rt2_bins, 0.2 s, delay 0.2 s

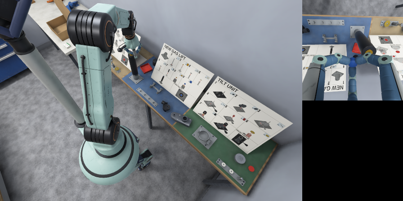R 405 319 299, 11 7 -99, 47 87 11, 14, tips 0 -15 131, 13 7 132, -14 7 132. Base. Camera 19 -291 936, 31 39 -87, 73 -68 -4

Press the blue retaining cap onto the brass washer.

0 128 137 129 125 133 127 255 128 128 128 128 128 128 128 128 128 128 128 128
